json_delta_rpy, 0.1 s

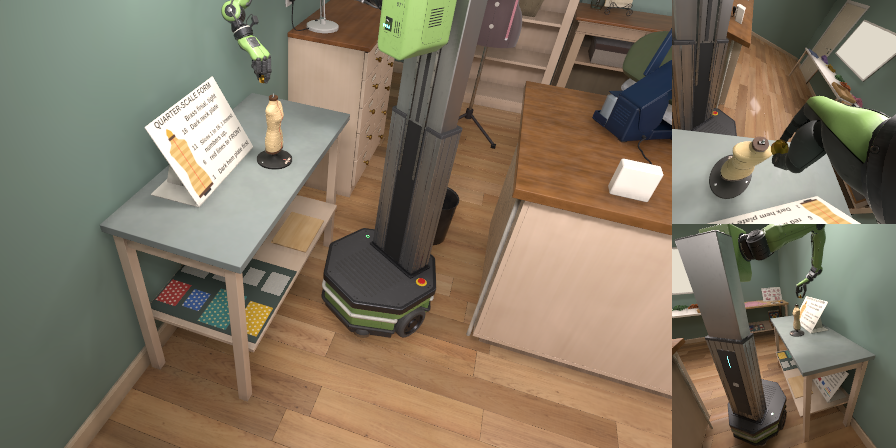R 401 -317 1104, -3 8 -100, -12 99 8, 11, tips 16 28 124, 16 63 125, 7 45 62, -11 43 55. Base. Camera 1220 1092 1811, -50 -59 -64, -79 61 6

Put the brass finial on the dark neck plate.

{"arm": {"position": {"x": -2.7, "y": 3.9, "z": -2.4}, "rotation": {"roll": 0.1, "pitch": 0.0, "yaw": 1.5}, "grip": 0.00}}
